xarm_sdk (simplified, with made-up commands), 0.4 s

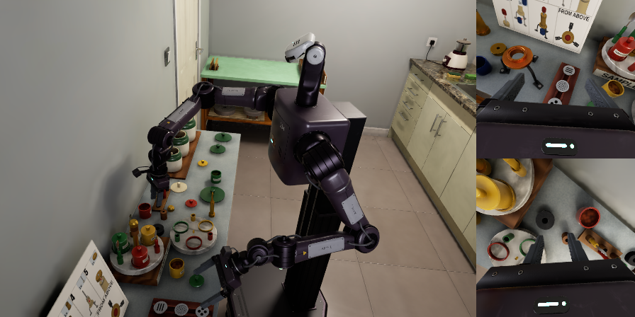R 576 -114 906, 12 6 -99, 40 -92 0, 42. L 449 337 921, 82 4 -57, 5 -100 0, 110. Base. Camera 542 993 1832, -22 -81 -55, -97 22 7
right.set_servo_cartesian([575.7, -114.4, 906.3, -179.9, -7.8, 23.7])
right.set_gripper_position(324)
left.set_servo_cartesian([449.1, 337.2, 920.9, 179.6, -54.9, 3.2])
left.set_gripper_position(850)
base.move(0.0, 0.0, 0.0)

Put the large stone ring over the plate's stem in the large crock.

right.set_servo_cartesian([578.0, -99.6, 879.1, -179.9, -7.8, 23.8])
right.set_gripper_position(525)
left.set_servo_cartesian([449.3, 337.4, 920.7, 179.8, -54.9, 3.1])
base.move(0.0, 0.1, 0.0)
